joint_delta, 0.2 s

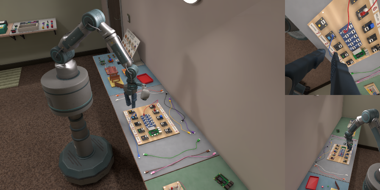R joints 67 44 103 -18 31 114, 213 -531 153, -12 -10 -99, 25 -97 7, 22. Torso joints 308. Base. Camera -499 -1428 1063, 54 60 -58, 73 -68 -3

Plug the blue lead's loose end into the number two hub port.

R502488506448512443500 B500500500
